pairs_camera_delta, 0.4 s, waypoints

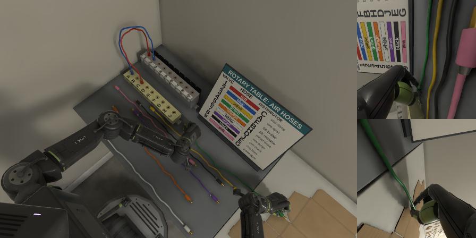R 422 388 937, 49 77 41, 73 -62 29, 1, tips 17 36 124, 17 59 126, 6 45 63, -10 43 56, -22 42 51. L 44 48 1102, -31 -32 89, -91 38 -18, 0, tips 15 -35 124, 16 -58 125, 7 -43 72, -10 -40 64, -21 -39 57. Base. Camera 1034, 1 -42 -91

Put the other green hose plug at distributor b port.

R: position x=+0 y=+0 z=+0 grip=-1 thumb thumb_x=+2 thumb_y=+17 thumb_z=-6 index index_x=+2 index_y=-17 index_z=-7 middle middle_x=+0 middle_y=+0 middle_z=+0 ring ring_x=+0 ring_y=-1 ring_z=+0 little little_x=+0 little_y=+0 little_z=+0 | L: position x=+3 y=+2 z=-13 rotation rx=-0.3 ry=-0.1 rz=+0.1 grip=-1 thumb thumb_x=+3 thumb_y=-23 thumb_z=-9 index index_x=+4 index_y=+24 index_z=-11 middle middle_x=+0 middle_y=+0 middle_z=-5 ring ring_x=+0 ring_y=+0 ring_z=-5 little little_x=+1 little_y=+0 little_z=-3
